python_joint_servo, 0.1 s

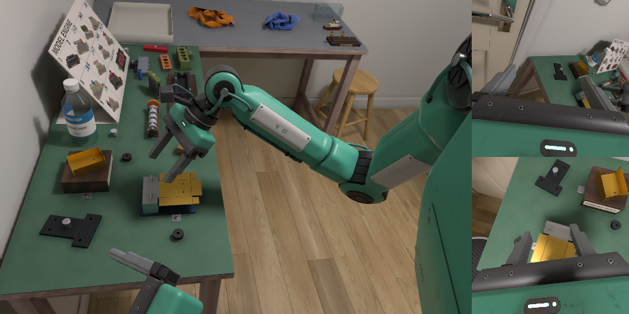R joints 2 26 8 116 -129 87 -38, 534 -319 857, 46 42 -78, 73 -68 7, 64. L joints 7 13 -44 139 -16 -76 -130, 470 28 984, 86 -31 -40, -17 -92 35, 110. Torso joints 655. Base. Camera 318 155 1379, 10 -72 -69, -97 -23 10
right.servo_j([0.040, 0.451, 0.135, 2.029, -2.254, 1.512, -0.661])
right.gripper.move(0.064)
left.servo_j([0.129, 0.235, -0.772, 2.432, -0.272, -1.319, -2.265])
left.gripper.move(0.110)
torso.move(0.655)
base.move(0.000, 0.000, 0.000)

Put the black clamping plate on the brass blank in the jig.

right.servo_j([0.244, 0.461, -0.012, 1.847, -2.205, 1.577, -0.772])
left.servo_j([0.128, 0.236, -0.772, 2.432, -0.272, -1.317, -2.264])
